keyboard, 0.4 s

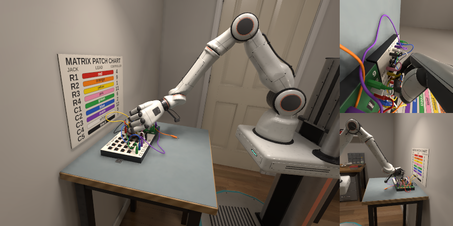R -170 351 698, -83 54 15, -19 -1 -98, 0, tips 23 57 153, 26 79 159, 9 64 89, -14 61 80, -31 60 72. Base. Camera 413, 3 34 94, 100 -9 0

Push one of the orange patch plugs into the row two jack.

> a4 r10 w1 j1 thumb -2 -16 16 index -5 16 17 middle 0 0 4 ring 0 -1 4 little 0 -2 3
